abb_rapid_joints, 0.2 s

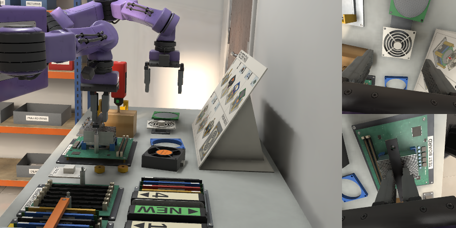R joints 92 19 90 112 56 109 132, 366 22 101, 0 0 -100, -96 -26 0, 17. L joints 135 67 46 114 -45 -99 -6, 454 315 135, 0 -1 -100, 97 25 0, 94. Torso joints 705. Base. Camera 869 -1080 415, -26 94 -24, 96 28 4
T_ROB_R: MoveAbsJ [91.8,19.1,89.9,112.1,56.4,109.5,132.5], vmax, fine, tool0;
T_ROB_R: g_MoveTo 16.7;
T_ROB_L: MoveAbsJ [134.8,67.2,46.3,113.9,-45.4,-98.7,-5.7], vmax, fine, tool0;
T_ROB_L: g_MoveTo 93.9;
Set_torso [705.3];
Set_base [0.0,0.0,0.0];

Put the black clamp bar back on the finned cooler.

T_ROB_R: MoveAbsJ [91.1,19.1,89.4,112.1,55.8,108.9,132.8], vmax, fine, tool0;
T_ROB_R: g_MoveTo 8.3;
